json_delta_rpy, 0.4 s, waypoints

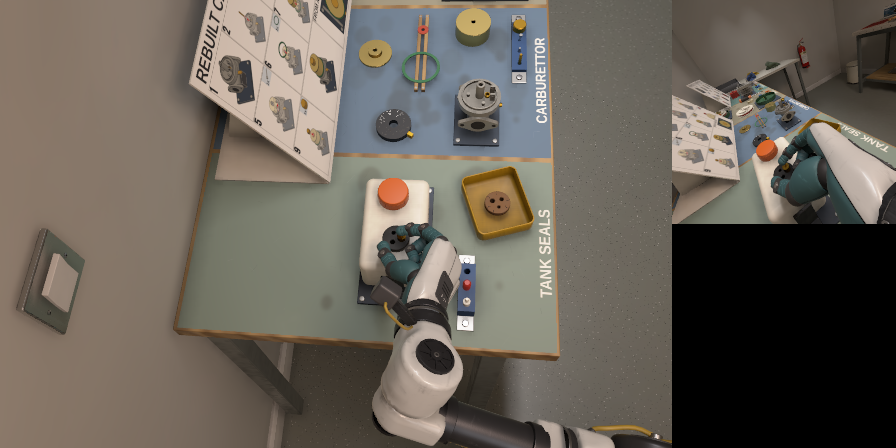R 643 -463 968, 65 -54 -54, -63 -78 1, 8, tips 15 30 125, 17 62 125, 6 43 74, -10 40 66, -22 39 59. Base. Camera 546 -106 1815, 19 -39 -90, -97 -21 -12

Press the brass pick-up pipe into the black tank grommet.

{"arm": {"position": {"x": -31.7, "y": 19.6, "z": -0.3}, "rotation": {"roll": 1.6, "pitch": 0.7, "yaw": -3.8}, "thumb": {"thumb_x": -0.2, "thumb_y": 0.0, "thumb_z": 0.0}, "index": {"index_x": -3.0, "index_y": 2.0, "index_z": 1.0}, "middle": {"middle_x": -0.3, "middle_y": 0.1, "middle_z": 0.1}, "ring": {"ring_x": -0.1, "ring_y": 0.2, "ring_z": -0.6}, "little": {"little_x": 0.9, "little_y": 0.4, "little_z": -0.4}}, "base": {"forward": 0.1, "left": -0.1, "turn_left": 0.0}}
